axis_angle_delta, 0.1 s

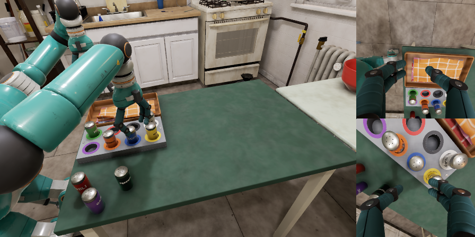R 554 -61 117, 0 0 -100, 71 71 0, 52, tips 0 -35 145, 12 34 146, -12 34 147. L 383 282 179, 0 0 -100, 100 1 0, 40, tips 0 29 145, 12 -28 147, -12 -28 146. Base. Camera 621 -524 480, 12 78 -61, 98 -20 -6

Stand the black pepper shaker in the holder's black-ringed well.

right position: -1.0 -2.5 0.0; rotation: -0.33 0.94 0.08 0.3; gripper: 5.2; thumb: 0.0 0.1 0.0; index: 0.0 0.0 0.0
left gripper: 4.0; thumb: 0.0 0.0 0.0; index: 0.0 0.0 0.0; middle: 0.0 0.0 0.1
base: 0.0 0.0 0.0
